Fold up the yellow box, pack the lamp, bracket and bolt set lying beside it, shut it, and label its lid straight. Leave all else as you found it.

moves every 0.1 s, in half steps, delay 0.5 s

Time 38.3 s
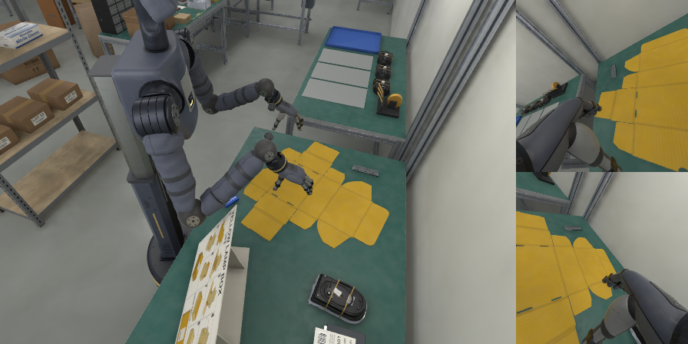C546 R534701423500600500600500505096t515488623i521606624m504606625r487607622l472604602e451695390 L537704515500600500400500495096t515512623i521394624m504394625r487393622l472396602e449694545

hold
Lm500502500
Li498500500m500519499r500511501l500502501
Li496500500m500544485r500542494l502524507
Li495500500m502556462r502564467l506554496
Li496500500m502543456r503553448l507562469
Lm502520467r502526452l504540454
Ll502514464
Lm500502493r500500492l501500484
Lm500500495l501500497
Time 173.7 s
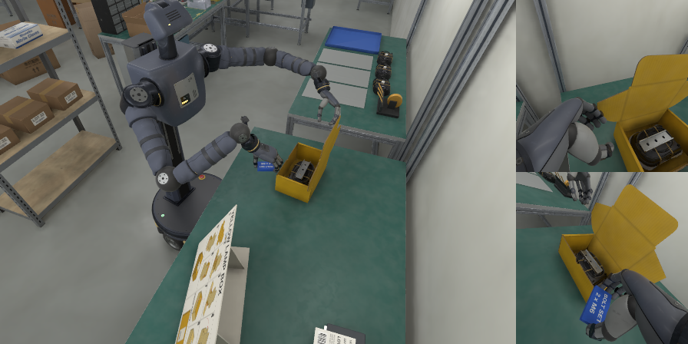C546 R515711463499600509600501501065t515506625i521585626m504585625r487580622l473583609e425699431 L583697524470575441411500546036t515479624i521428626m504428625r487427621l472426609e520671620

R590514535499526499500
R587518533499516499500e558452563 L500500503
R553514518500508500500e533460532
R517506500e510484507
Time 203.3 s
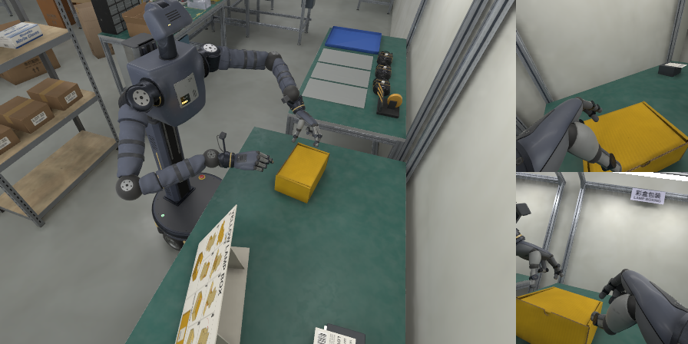C546 R513706460575561525565433465015t515526625i515567625m506543574r490540566l479539559e389701421 L556708496490585448413518546092t515509624i521396624m504407626r490459566l479461559e523673611

hold
R491470517489496505500t500498500i500502500e512460478 L500466500t500494501i500505501m500503500
R484440532479490510500t500497500i500504500e523426464 L500436500t500484501i500515501m500511500
R482426531474490511500t500497500e523418464 L499452501t500483501i500515501m500512500
R484424524473490512500t500497500i500503500e527414471 Lt500486500i500513500m500512500
R490422513473488512500t500497500i500503500 L500500500t500486500i500512500m500512500
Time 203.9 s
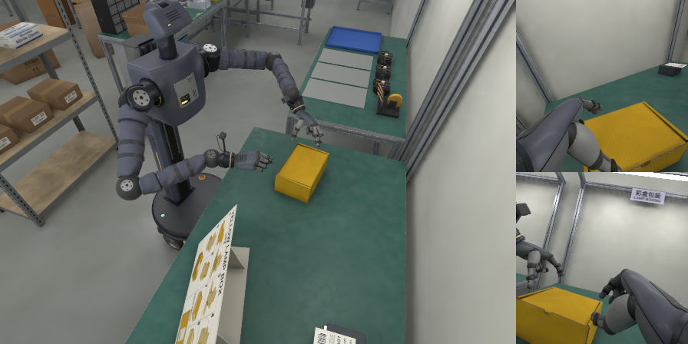C546 R513706460575561525565433465015t515526625i515567625m506543574r490540566l479539559e389701421 L556708496490585448413518546096t515512623i524394624m507394625r490459566l479461559e523673611

R494422503473488512500t500496500i500503500 Lt500486500i500513500m500512500
R496422490473490512500t500496500i500503500 Lt500486500i500512500m500512500
R500424480474490511500i500503500 Lt500489500i500512500m500512500
R505426470474488511500t500497500i500503500 Lt500491500i500512500m500512500
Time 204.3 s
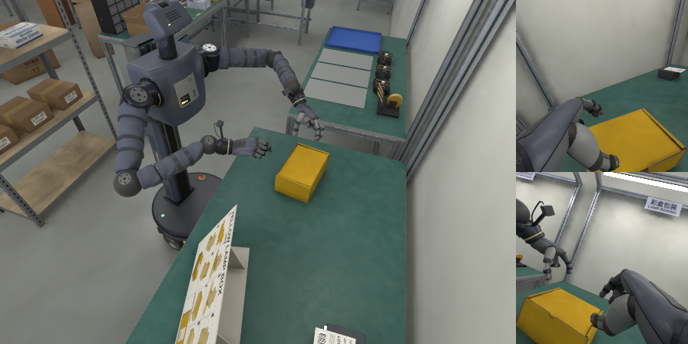C546 R510694466570569519572433479019t515523625i515571625m506543574r490540566l479539559e393689415 L556699496490585449413518546076t515497624i524408625m506404625r490459566l479461559e523669611

R509434466477490511500 Lt500492500i500507500m500512500
R506460477487494507500 Lt500499500i500505500m500510500
R502488493 Lt500498500i500503500m500505500
Li500502500m500501500
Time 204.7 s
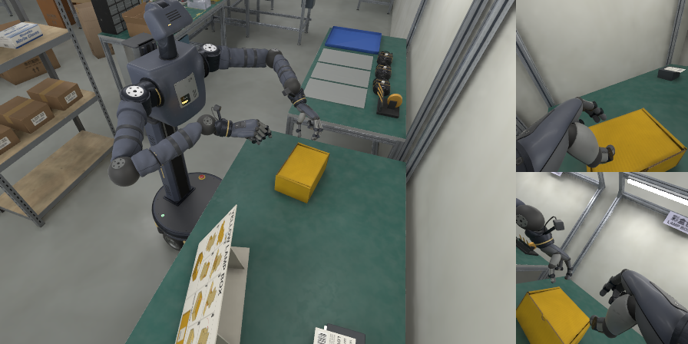C546 R509677465562578509578438499025t515519625i515574625m506543574r490540566l479539559e397670411 L556699496490585448413518546046t515482624i524423625m506418625r490459566l479461559e523669611

Lt501490498i499505499m500504499r500500499l500500499
Lt500499500i500501500m500501500r500501500l500501500
L497498497500502500500t501492498i499505499m500506498r500500499l500500499
L493498490497506500500t500503501i500498500m500499500r500500501l500500501
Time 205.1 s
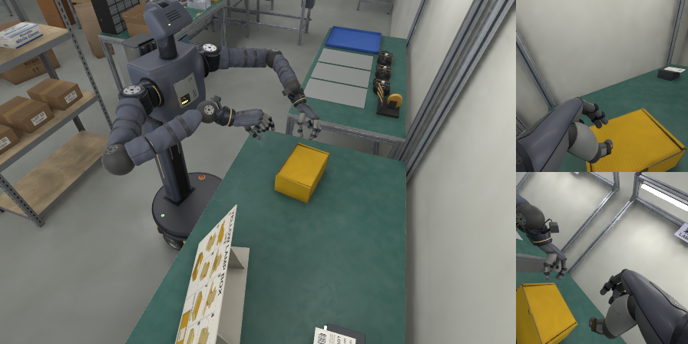C546 R510666459557582501582444512028t515517625i515577625m506543574r490540566l479539559e397657410 L556699496490585448413518546027t515475624i524432625m506432625r490459566l479461559e523669611

L486498480494514500500
L479498473492520500500
L474494464486524497500m500499501
L472490457479528495500e503504486
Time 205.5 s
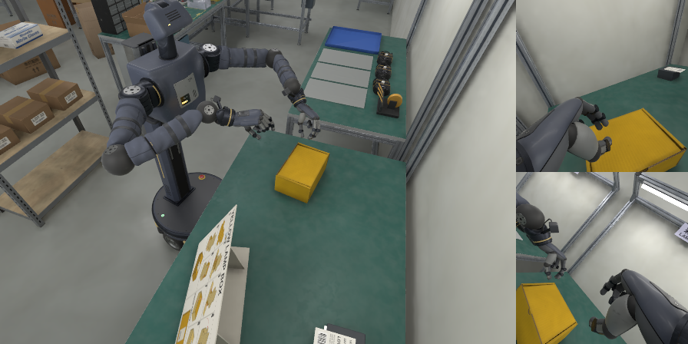C546 R510666459557582502582444512028t515517625i515577625m506543574r490540566l479539559e397656410 L556699496490585449413518547020t515470623i523436625m506435625r490460565l479461559e523669611

L473482451475528494500
L477472450469526491500
L484466452462522487500
L497458453456514484500
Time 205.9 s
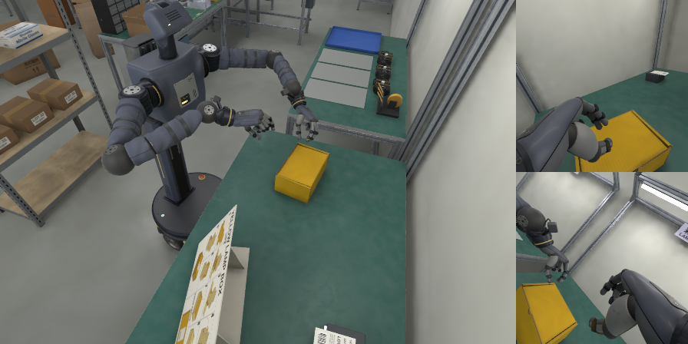C546 R510666459557582502582444512028t515517625i515577625m506543574r490540566l479539559e397657410 L552698490484582446419521556022t515472624i523434625m506434625r490460566l479461560e524669610

L512454458452504482500
L529452467451492478500e502518473
Re500492500 L548454478452480477500e500518475
L568462490458466477500e499522473
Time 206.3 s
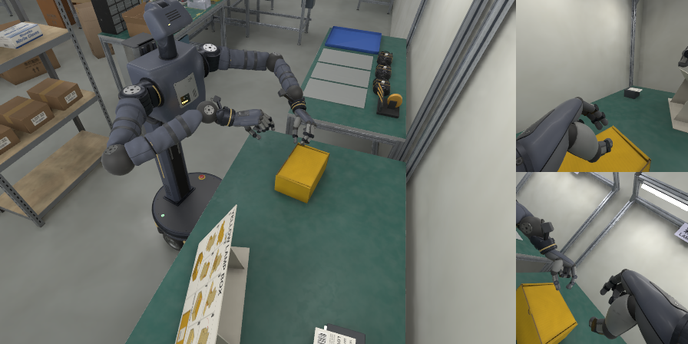C546 R510666459557582502582444512028t515517625i515577625m506543574r490540566l479539559e397656410 L546693479476571434434538565023t515472624i523434625m506434625r490460566l479461560e524671606

L581474503465456478500
L593490516475444483500
L596506530483438486500
L595520541492434491500e496518473
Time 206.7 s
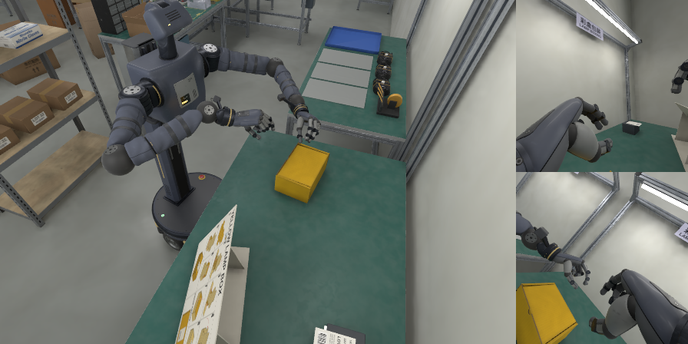C546 R510666459557582502582444512028t515517625i515577625m506543574r490540566l479539559e397657410 L551682470486546412442568545023t515472624i523434625m506434625r490460566l479461560e525676600

L588534551501434496500e496516476
L575546555508436500500e495518477
L564554558513440504500e495518477
L550552555517448506500e496514479
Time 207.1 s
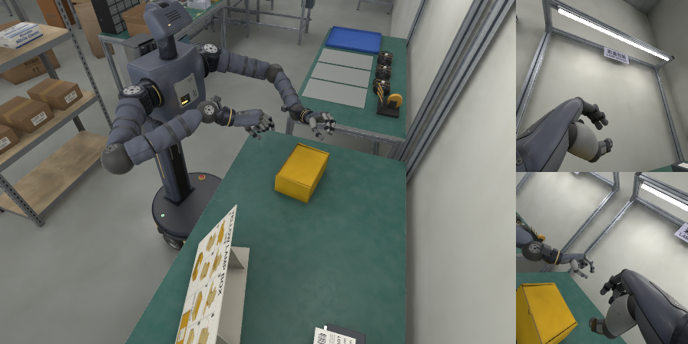C546 R510666459557582502582444512028t515517625i515577625m506543574r490540566l479539559e397656410 L571677471524524406445583507023t515472624i523434625m506434625r490460566l479461560e524681594

L536548552518456507500e496512484
L525544543517464509500e496510487
L516534534513472507500e497508489
L508520520508484506500
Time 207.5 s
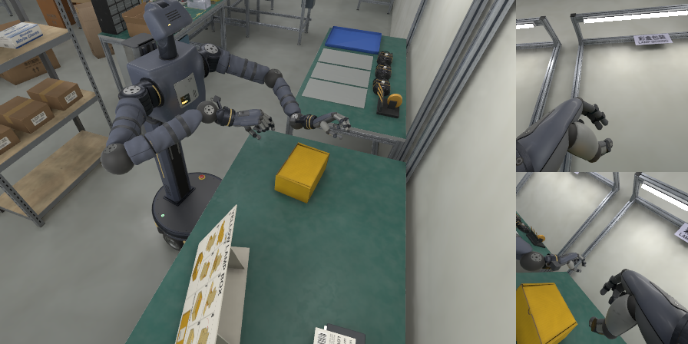C546 R510666459557582502582444512028t515517625i515577625m506543574r490540566l479539559e397656410 L591685484566525429449584483023t515472624i523434625m506434625r490460566l479461560e523685589

L503508509504492501500
hold
L500500500500500500500
hold
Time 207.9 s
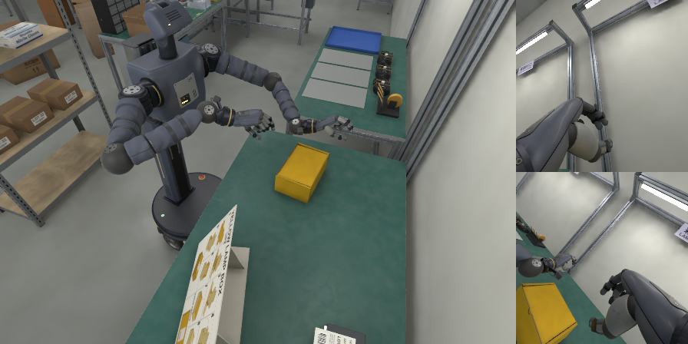C546 R510666459557582502582444512028t515517625i515577625m506543574r490540566l479539559e397655410 L599696495582537457451584478023t515472624i523434625m506434625r490460566l479461560e522687586

hold
B500500496
B500500485
B500500469
R496500496 L497498494 B500500453
L496498493 B500500442
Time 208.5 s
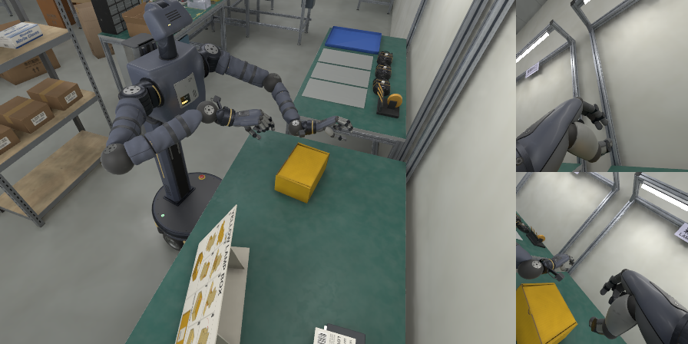C546 R510666459557582502582444512028t515517625i515577625m506543574r490540566l479539559e397656410 L600698497584539462451584477023t515472624i523434625m506434625r490460566l479461560e522688585

L494498494 B500500435
L499498499500500500500 B500500432
R499498501 L500500500 B500500434
B500500440
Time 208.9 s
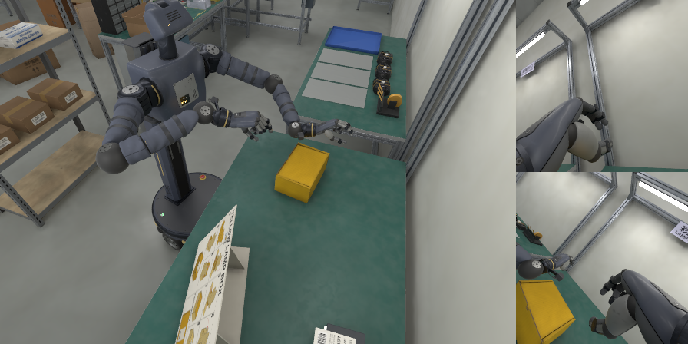C546 R506666455557582499582444508028t515517625i515577625m506543574r490540566l479539559e391656410 L598698489582539458450584479023t515472624i523434625m506434625r490460566l479461560e523688580

L500500503 B500500449
R501500501 B500500461
R504500501499500501500 B500500477
R506500503 L504500504 B501500491
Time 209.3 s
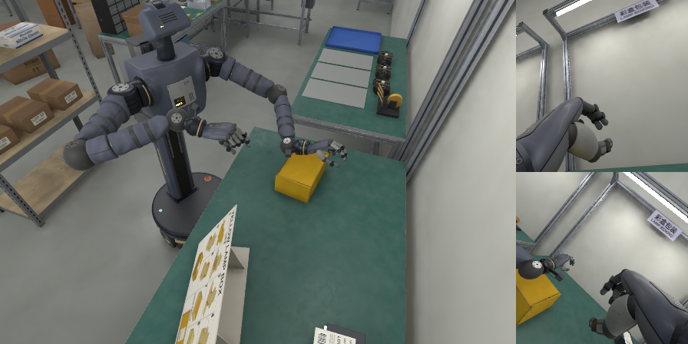C546 R485666435555582488582444492028t515517625i515577625m506543574r490540566l479539559e364656415 L582698451572539443447584490023t515472624i523434625m506434625r490460566l479461560e527688555

L506500506 B508500496
B519500492
B531500484
B542499477
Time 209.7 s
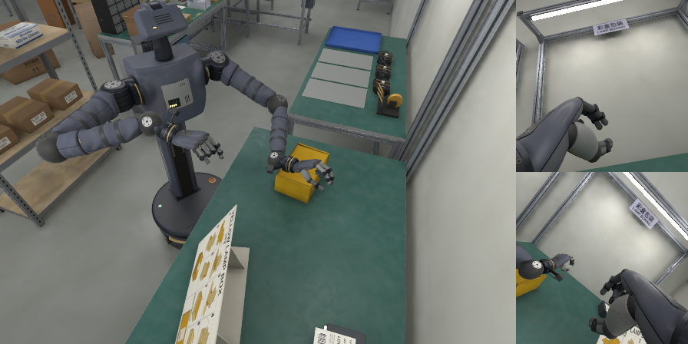C546 R465666423553582479580443479028t515517625i515577625m506543574r490540566l479539559e342656423 L563698423563539432446584498023t515472624i523434625m506434625r490460566l479461560e526688535

L500506492 B551499472
B557498470
L500502497 B561498468
B564498468
